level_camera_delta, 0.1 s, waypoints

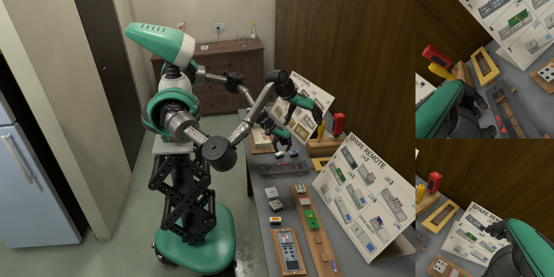R 298 606 957, 0 100 0, 100 0 1, 96, tips 15 -12 123, 21 106 124, 4 106 125, -13 107 122, -28 104 102. L 269 867 1128, -1 100 1, -100 -1 -1, 18, tips 15 -24 124, 15 -70 125, 6 -44 75, -10 -40 66, -21 -39 60. Base. Camera 993, -6 56 83, 99 10 0

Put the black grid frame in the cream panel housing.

R500500500500500500500 L500529493498500499499t500500500i500501501m500500500r500500500l500500500 B500500500
